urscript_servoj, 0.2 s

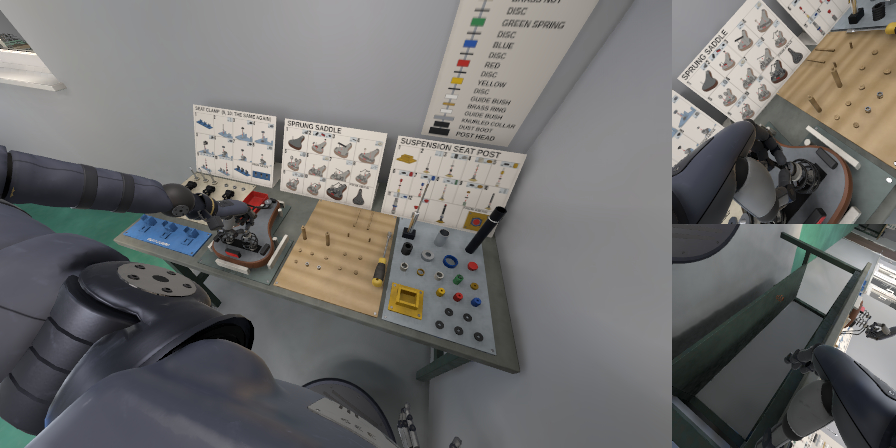R joints -50 12 -5 99 125 -31 135, 230 -164 702, 95 -2 -30, -5 98 -22, 96, tips 15 -12 123, 21 106 124, 4 106 125, -13 107 122, -28 104 102. L joints 29 113 -73 117 76 -8 18, 343 504 922, -1 0 -100, -100 8 1, 0, tips 17 -36 107, 18 -57 108, 7 -44 74, -10 -40 66, -22 -39 60. Torso joints 740. Head 32 49. Camera 118 41 1448, 56 35 -75, 52 -85 0
servoj([-0.8713, 0.2082, -0.0886, 1.7361, 2.1879, -0.5438, 2.3480]) # right
rq_move(0) # right
set_thumb([0.015, -0.012, 0.123]) # right
set_index([0.021, 0.106, 0.124]) # right
set_middle([0.004, 0.106, 0.125]) # right
set_ring([-0.013, 0.107, 0.122]) # right
set_little([-0.028, 0.104, 0.102]) # right
servoj([0.5073, 1.9664, -1.2730, 2.0478, 1.3218, -0.1423, 0.3124]) # left
rq_move(255) # left
set_thumb([0.017, -0.036, 0.107]) # left
set_index([0.018, -0.057, 0.108]) # left
set_middle([0.007, -0.044, 0.074]) # left
set_ring([-0.010, -0.040, 0.066]) # left
set_little([-0.022, -0.039, 0.060]) # left
set_torso([0.740])
set_head([0.5508, 0.8494])

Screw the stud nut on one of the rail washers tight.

servoj([-0.8721, 0.2100, -0.0893, 1.7382, 2.1875, -0.5425, 2.3502]) # right
servoj([0.7010, 1.9490, -1.4039, 2.0759, 1.0556, -0.2499, 0.5999]) # left
set_thumb([0.018, -0.038, 0.105]) # left
set_index([0.018, -0.054, 0.106]) # left
set_middle([0.007, -0.044, 0.072]) # left
set_ring([-0.010, -0.040, 0.065]) # left
set_little([-0.021, -0.039, 0.059]) # left
